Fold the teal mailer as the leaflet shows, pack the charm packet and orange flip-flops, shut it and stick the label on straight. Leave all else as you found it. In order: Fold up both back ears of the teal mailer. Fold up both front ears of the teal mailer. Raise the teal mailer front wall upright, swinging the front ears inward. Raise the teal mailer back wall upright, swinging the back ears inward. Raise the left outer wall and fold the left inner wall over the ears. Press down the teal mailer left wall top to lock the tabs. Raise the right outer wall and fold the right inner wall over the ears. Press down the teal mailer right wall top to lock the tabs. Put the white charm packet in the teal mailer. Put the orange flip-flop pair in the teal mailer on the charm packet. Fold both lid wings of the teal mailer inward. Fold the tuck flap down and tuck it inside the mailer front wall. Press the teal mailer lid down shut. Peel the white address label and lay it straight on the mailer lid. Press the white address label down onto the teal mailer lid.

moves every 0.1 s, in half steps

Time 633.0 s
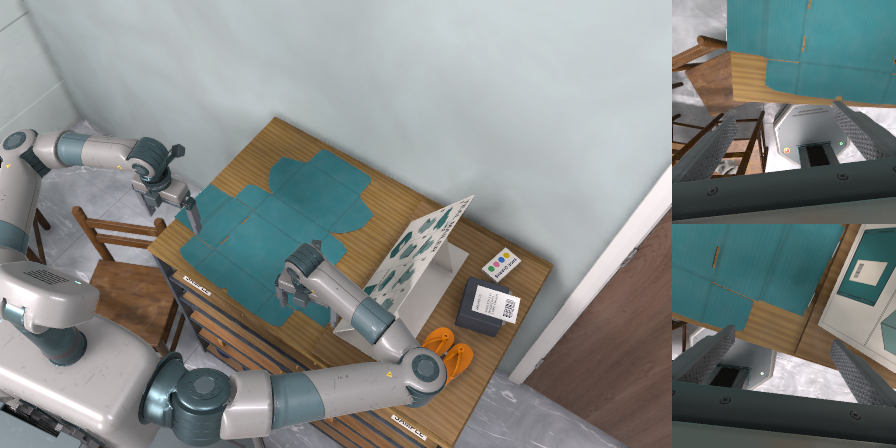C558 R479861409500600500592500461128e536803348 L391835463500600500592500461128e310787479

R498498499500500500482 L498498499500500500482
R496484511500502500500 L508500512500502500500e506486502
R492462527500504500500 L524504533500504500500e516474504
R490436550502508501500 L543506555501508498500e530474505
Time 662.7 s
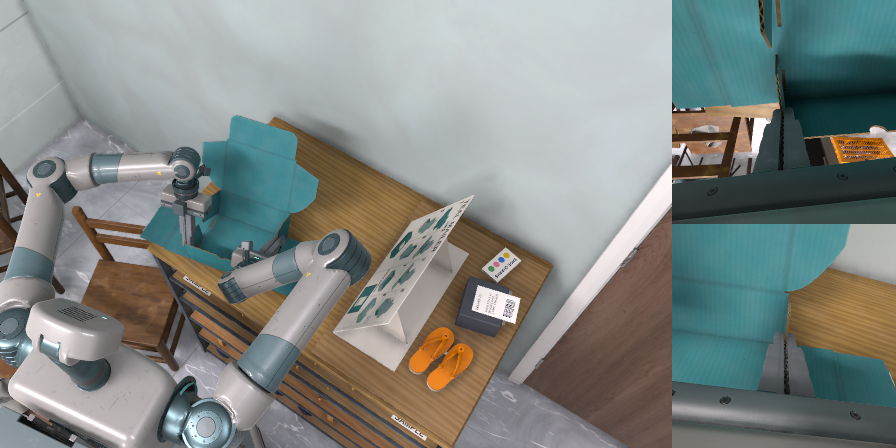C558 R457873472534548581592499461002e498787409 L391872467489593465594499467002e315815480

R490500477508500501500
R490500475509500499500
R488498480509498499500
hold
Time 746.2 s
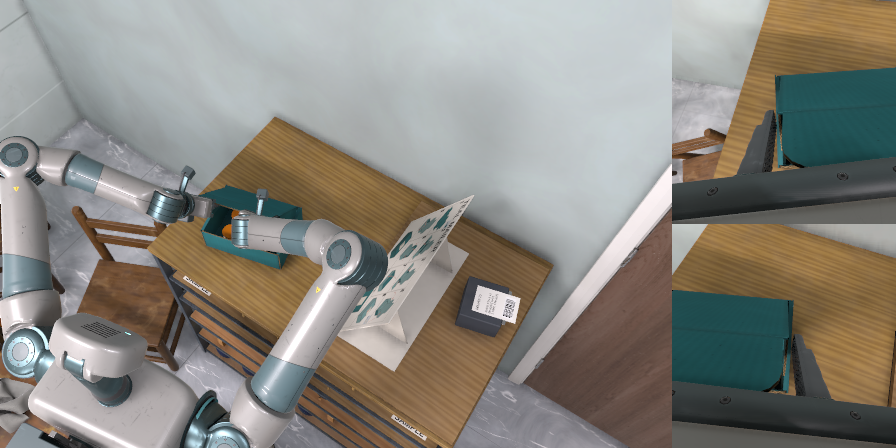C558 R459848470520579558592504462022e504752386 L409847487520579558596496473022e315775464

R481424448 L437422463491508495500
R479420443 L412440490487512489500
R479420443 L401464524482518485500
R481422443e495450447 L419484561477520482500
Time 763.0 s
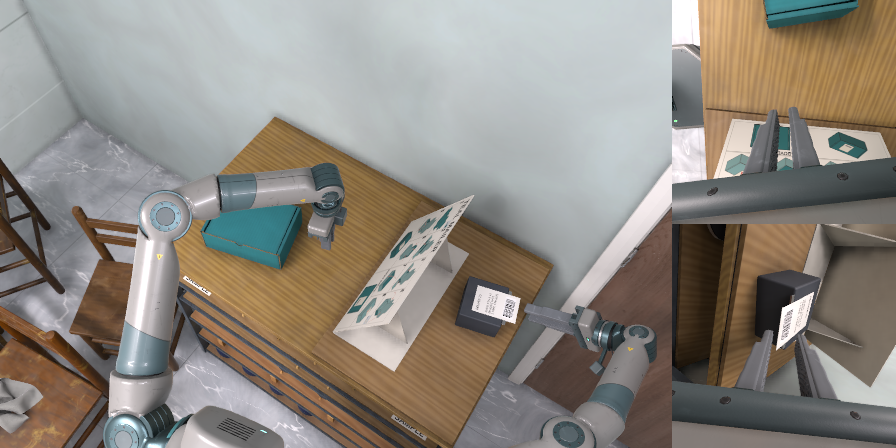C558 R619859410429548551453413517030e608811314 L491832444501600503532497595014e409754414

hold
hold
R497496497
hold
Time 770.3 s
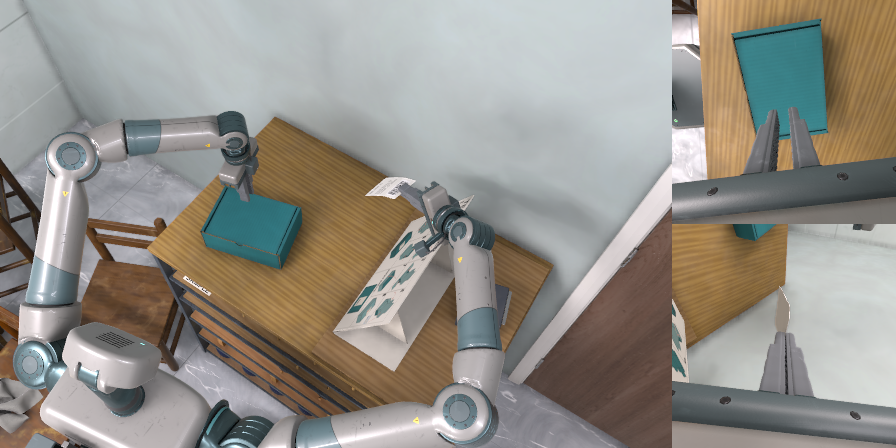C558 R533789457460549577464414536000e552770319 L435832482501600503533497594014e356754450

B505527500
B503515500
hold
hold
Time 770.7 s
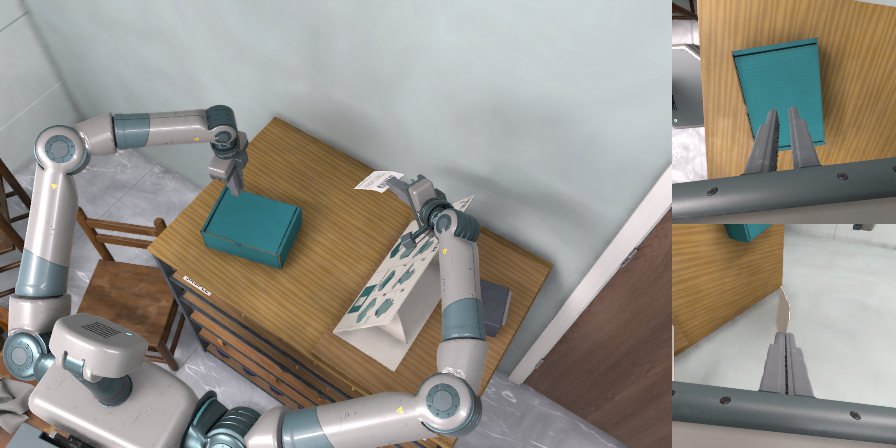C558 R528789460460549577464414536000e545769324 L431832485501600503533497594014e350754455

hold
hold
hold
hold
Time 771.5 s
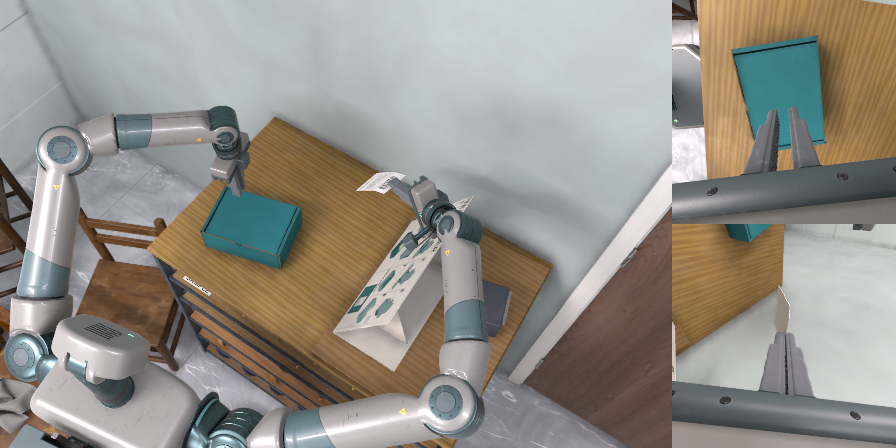C558 R529789460459549577464414536000e546770324 L431832485501600503533497594014e350754455

R437536531504498501500
R407558546505496504500
R398566549505498504500
R391570548504498506500
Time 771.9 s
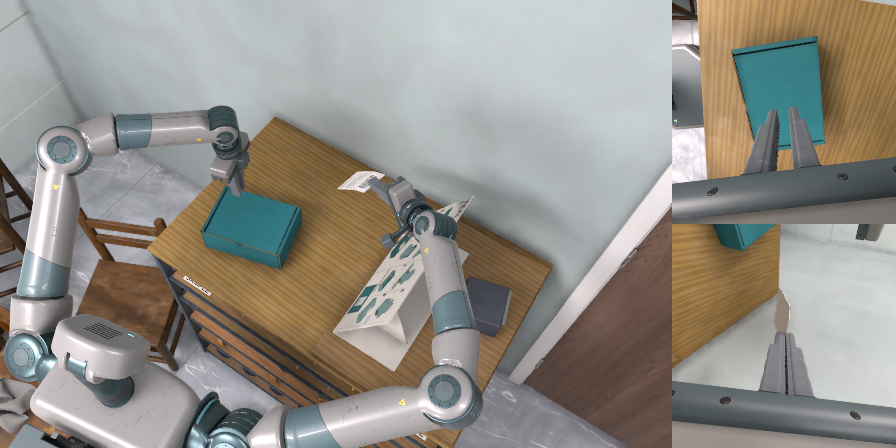C558 R515798467457546578465412533000e546771328 L431832485501600503533497594014e350754455

R390570546506500507500
R391570544506502507500
R389568543508504507500 L496498499
R389566543508508507500
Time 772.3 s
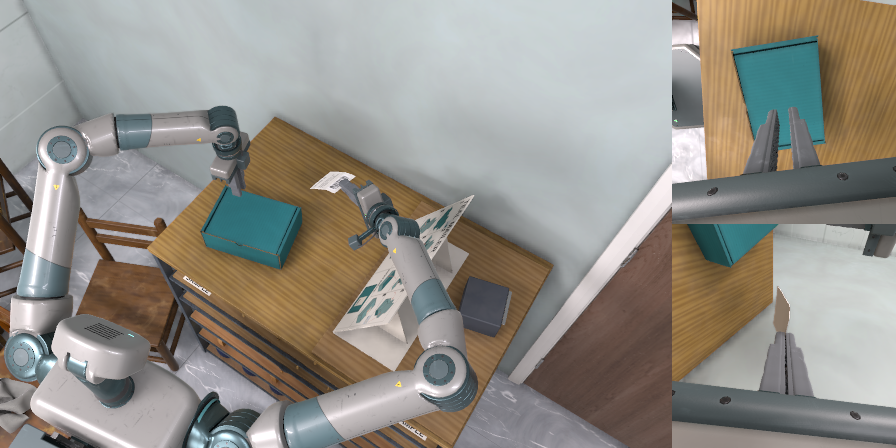C558 R498810475457542580469410531000e544771337 L431832485501600503533497594014e350754455

R387566544508512507500
R387564542508518507500
R386562540508526507500e406408616
R388562534509536505500e379398631
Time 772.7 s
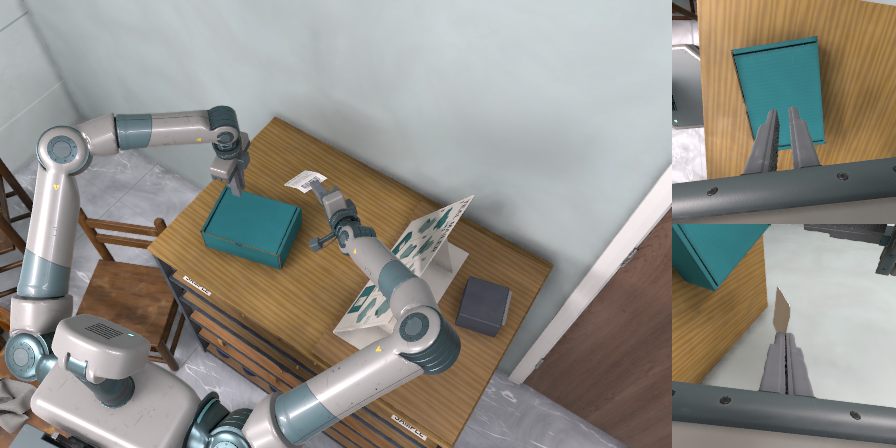C558 R479821482463536586477407529000e535761351 L431832485501600503533497594014e350754455

R393562527507548505500e365418645
R404562517504560501500e363448651
R411564504502566501500e370490656
R416562491503570499500e379532659
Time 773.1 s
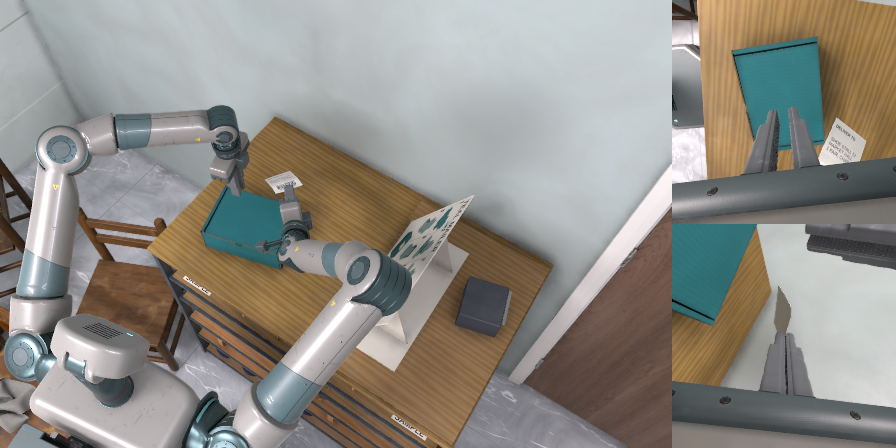C558 R463831486491533594489406532000e514750375 L431832485501600503533497594014e350754455

R417562481504572500500e371558663
R419560471507572498500
R417556464509570499500
R420550458510564497500
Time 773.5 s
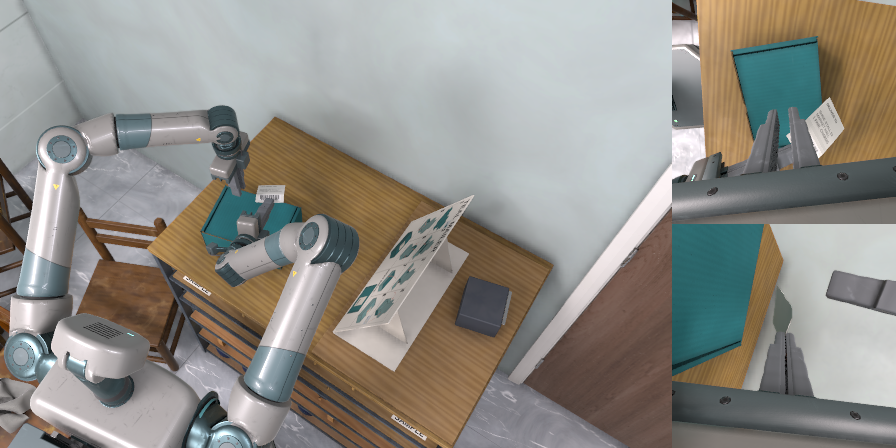C558 R449842482528530591501405531000e491759400 L431832485501600503533497594014e350754455

R424544454511558498500
R436536454510550497500e361574577
R448530457507540498500e389560554
R467516468
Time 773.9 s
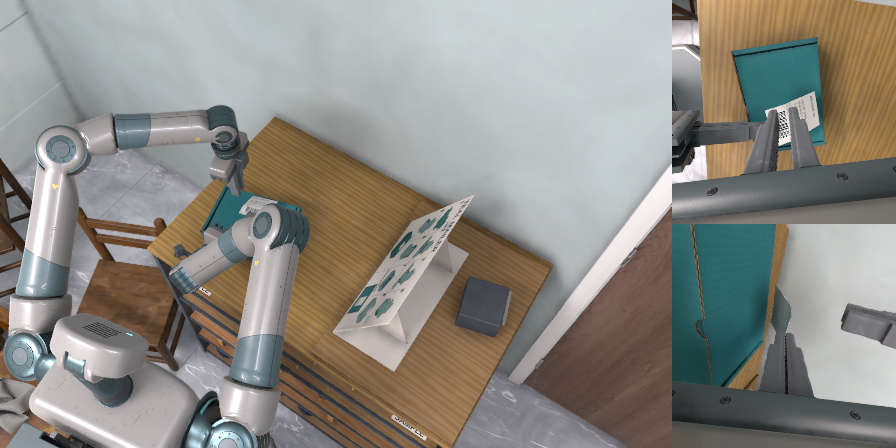C558 R439848475552526581508404526000e466771415 L431832485501600503533497594014e350754455

R484508481503512499500
hold
hold
hold
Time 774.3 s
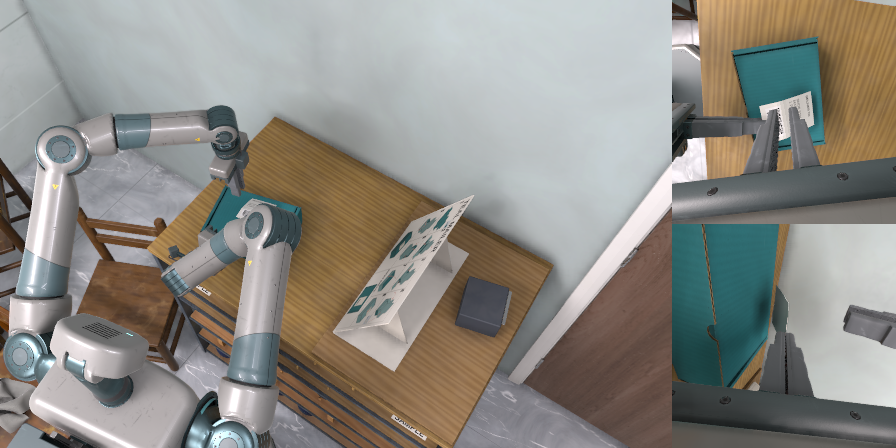C558 R437849473555525580508403525000e462774417 L431832485501600503533497594014e350754455

hold
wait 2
R503498497
R505498498
hold
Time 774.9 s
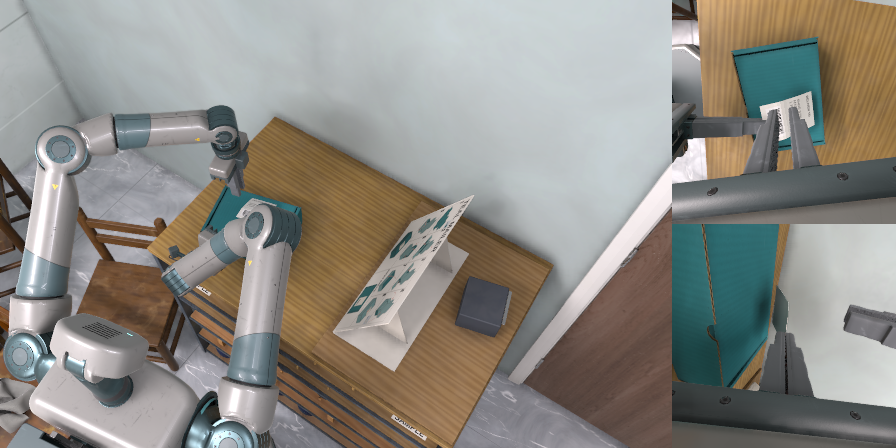C558 R438849474555525580508403525000e462773417 L431832485501600503533497594014e350754455

hold
hold
R500508494499502502500
R497518490499506502500
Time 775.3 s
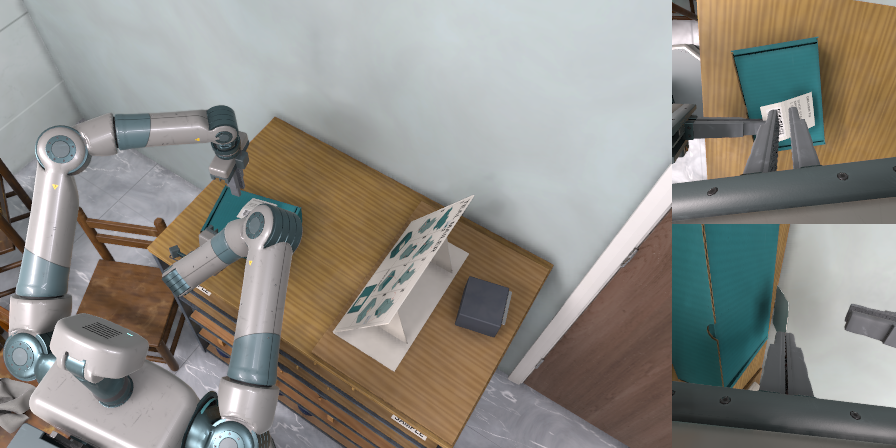C558 R438849473555525579509403525000e462774417 L431832485501600503533497594014e350754455

R497524490
R498524493 L501502496
R498524493 L511524494
R498526489 L519548490
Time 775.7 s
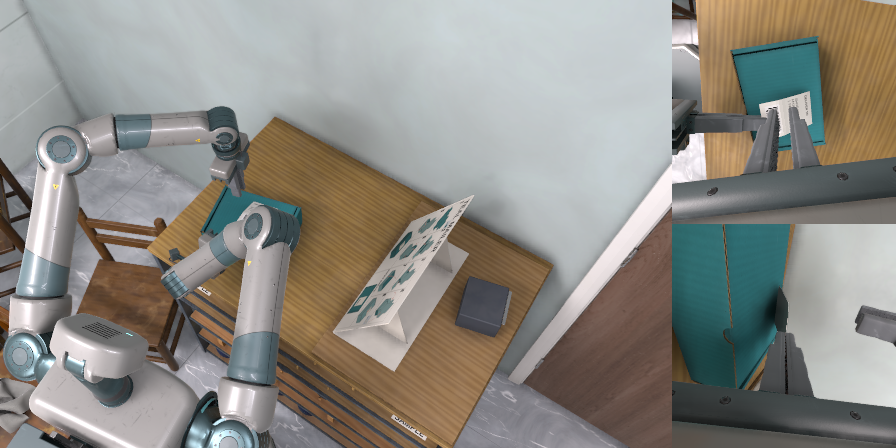C558 R437854472557526578509404525000e461778418 L431833485501600503533497594014e350755455

R499530487 L528570487
R498530489 L530576488
R499526491 L530578488
R499520491 L531578486
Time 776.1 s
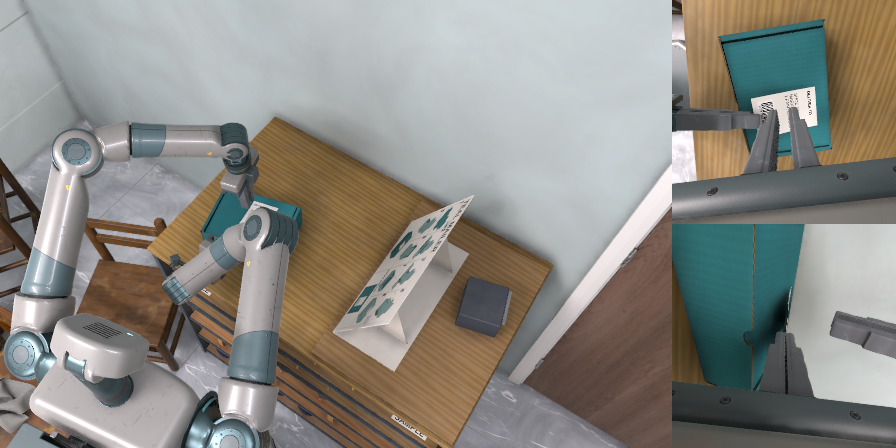C558 R437859471557526578510404525000e459782420 L436846483501600503533497594014e355760458

L529578485e541538511
R500504496502500501514 L529576485
L521566491
L511556494500500500500
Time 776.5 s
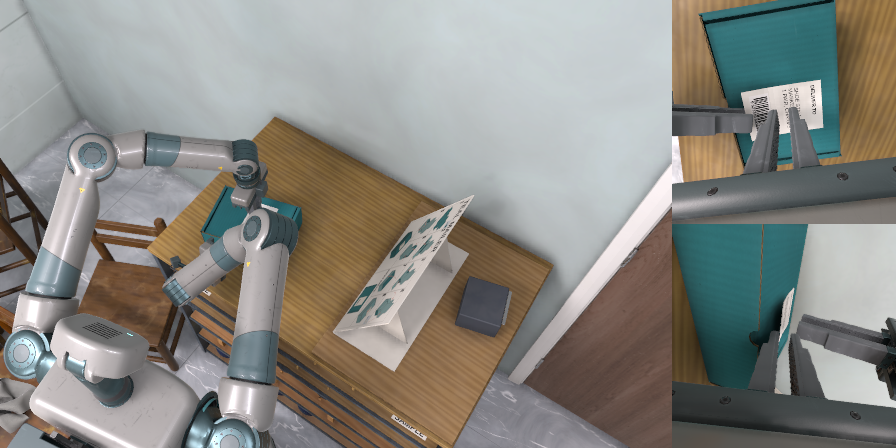C558 R437860471557525578510403524014e459784420 L441859482501600503533497594014e361766459

R498498493500500500500 L503544497
R496496488 L501536498
R492492476 L501528498
R488488463e487494499 L500522496
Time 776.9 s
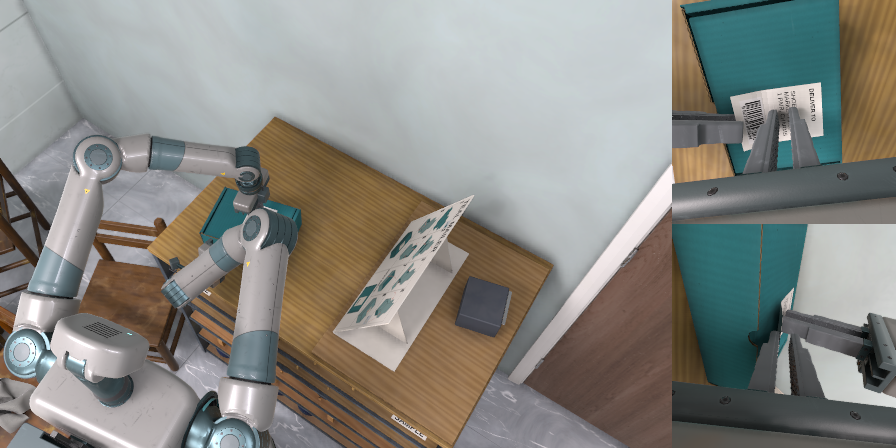C558 R436860469557525578510403524014e459784420 L441865482501600502533497594014e362769460

R486482454 L500514496
R484478451
R490484464 L499508497
hold
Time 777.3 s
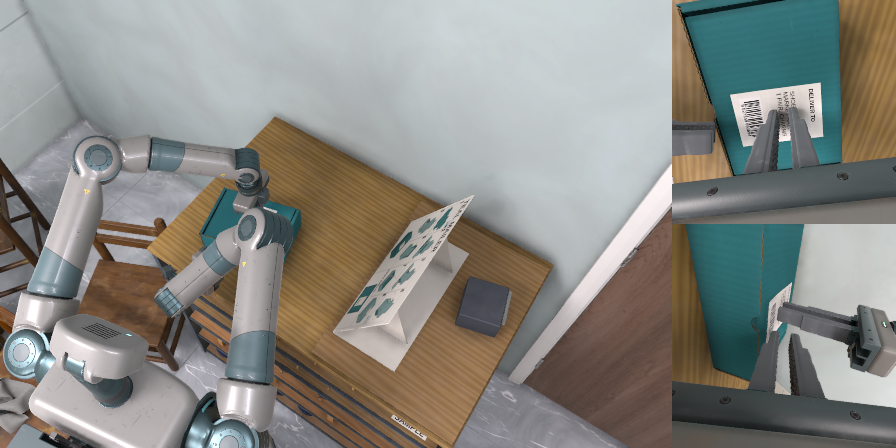C558 R434857462556525578510403524014e457782420 L441865482501600503533497594014e362770461

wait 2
R501498498
hold
R501490492497500501540 L498500493
R500478483495500502540e504472491 L496486488
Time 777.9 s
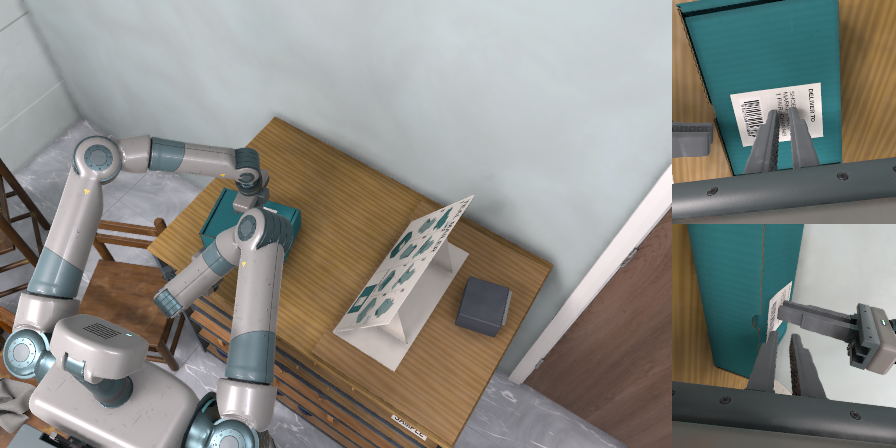C558 R434857461557526578510404525031e456782420 L441865482501600503533497594014e362770461

R499462470490500503539e501440481 L496476483
R499452459486500503500e496416471 L497472486
R499446452485500505500e494400461 L497480490500500500540
R500444451483500506500e495394453 L498498495500500500540
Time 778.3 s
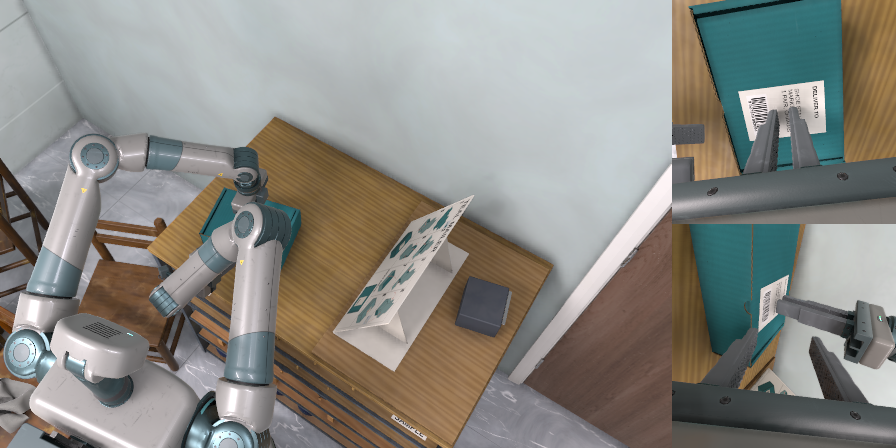C558 R434850456556532577511406531070e456770416 L440862480501600503533497594014e361767460

R500448455484500507500e501406453 L501510498500500500540
R501452458485500505500e506416455 L501518498500500500523
R500458461487502506500e503424454 L501520498
R500462466488502504500e501432458 L501522498
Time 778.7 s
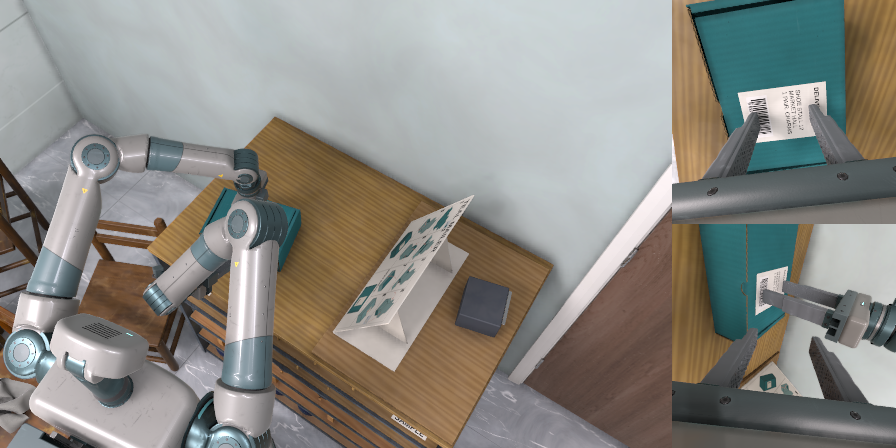C558 R434842449555540574514409539070e456755408 L440864480501600502533497594066e361769460

R499470474490502503500e504450467 L501518498
R500482483
R503492493497500501500
hold
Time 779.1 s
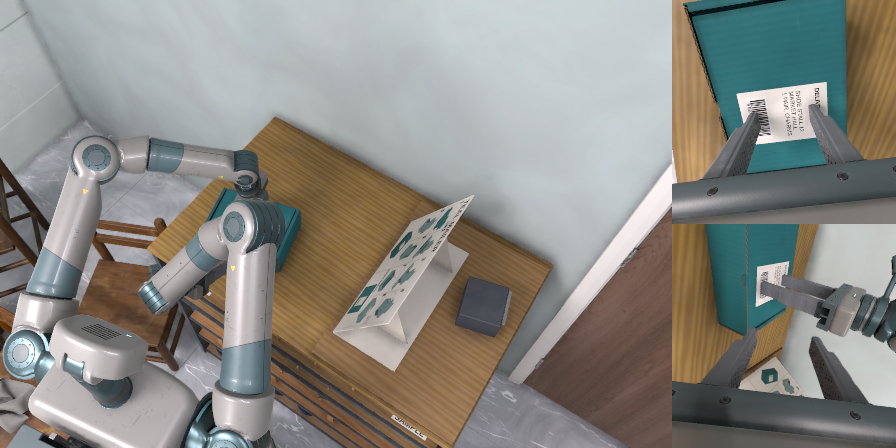C558 R433838446554544572516411543070e456749404 L440865480501600503533497594066e361769461

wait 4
R500500500
hold
hold
L494472500
L484432502500500500534
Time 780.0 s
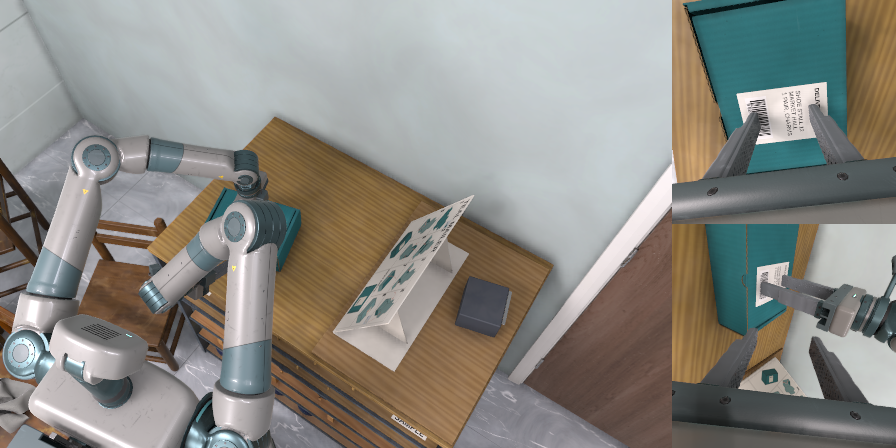C558 R433839446554544572516411543070e456749404 L440865480501600503533497594066e361769461

L459400512e454450487
R500496496 L431390518
L406404526
L393416534
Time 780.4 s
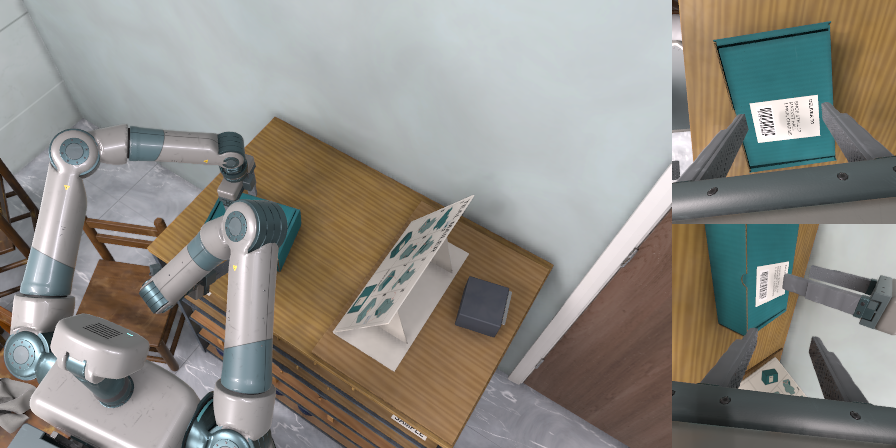C558 R434838446554544572516411543070e456749404 L431849483501600503533497594100e350761459

L387426538
L389428539
L395432533e414480489
L408440527
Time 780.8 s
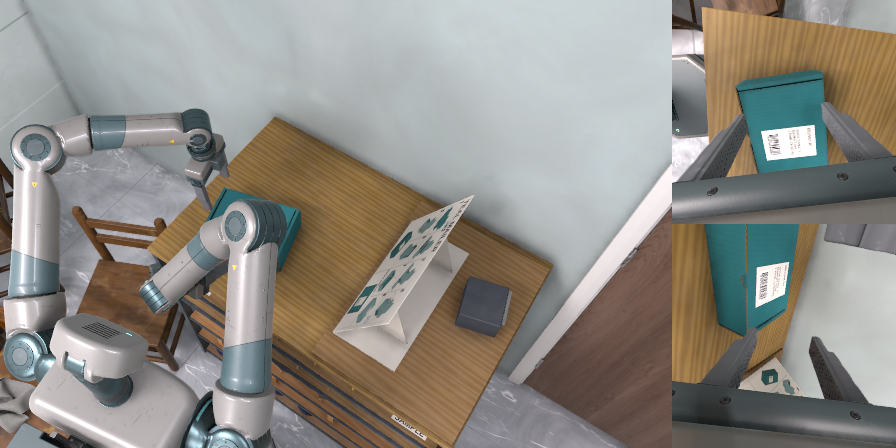C558 R433839447554544572516411543070e456749404 L413837490502600503533497594100e333757457

L438458517
hold
L490492503
hold
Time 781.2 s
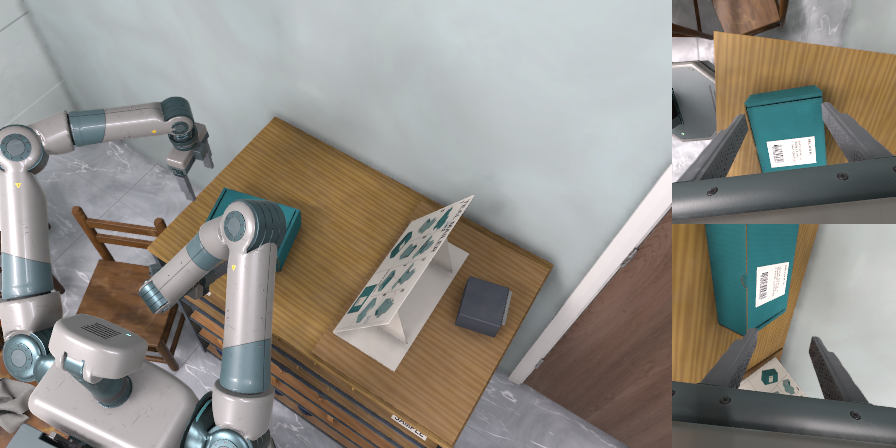C558 R433839446554544572516411543070e456749404 L404832492501600502533497594100e326755456

hold
hold
hold
L501498496
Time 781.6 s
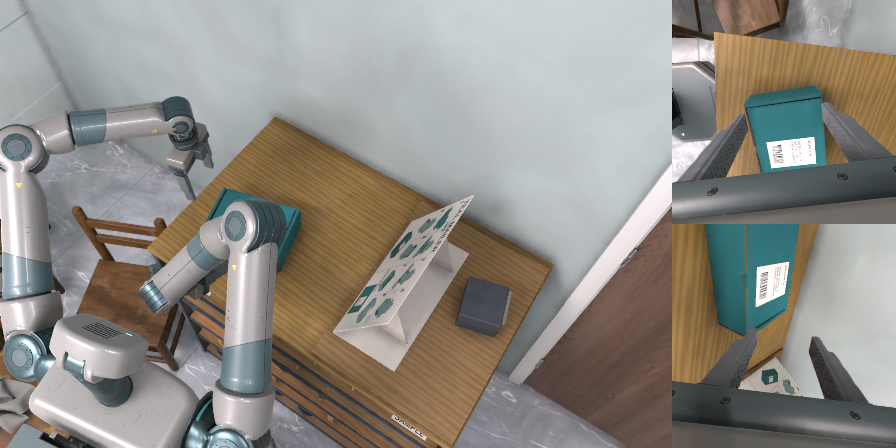C558 R433839446554544572516411543070e456749404 L404832492501600502533497594100e326755456

L504498495
hold
L504498495
hold
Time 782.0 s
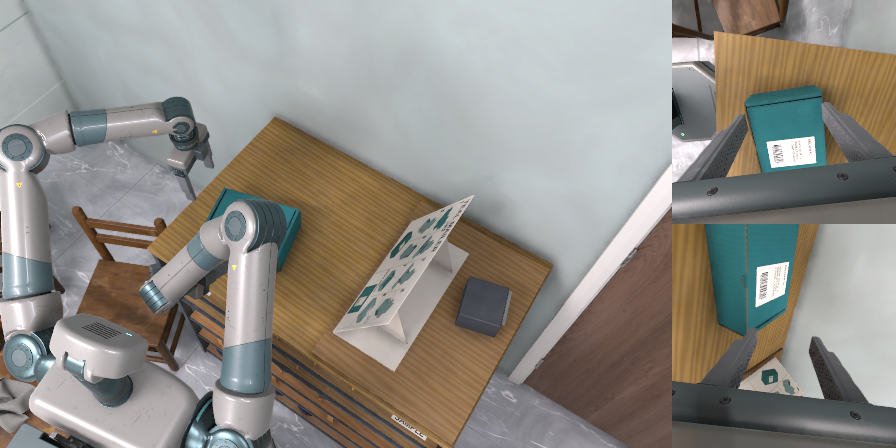C558 R434839447554544572516411543070e456749404 L405832492501600503533497594100e327755456

hold
hold
hold
hold
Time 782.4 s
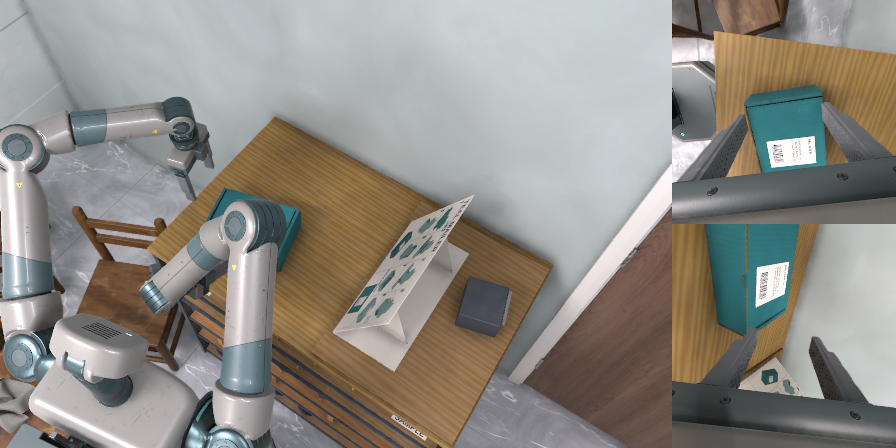C558 R433839447554544572516411543070e456749404 L405832492501600502533497594100e327755456

hold
hold
hold
hold
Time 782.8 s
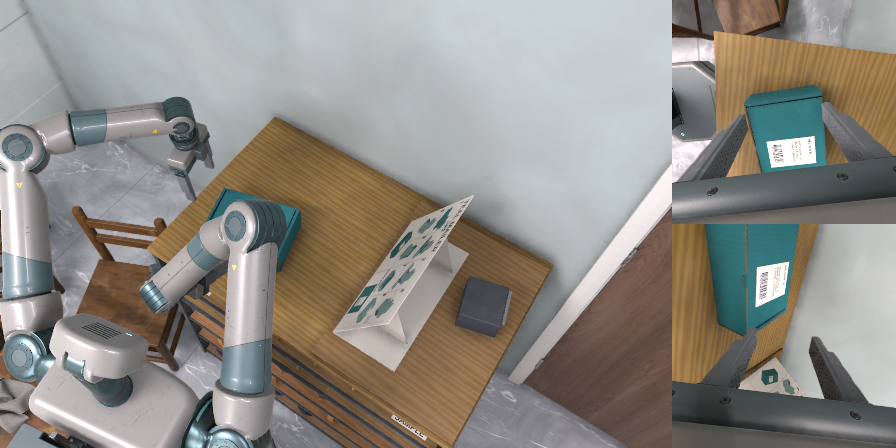C558 R433839447554544572516411543070e456749404 L405832492501600502533497594100e327755456

done
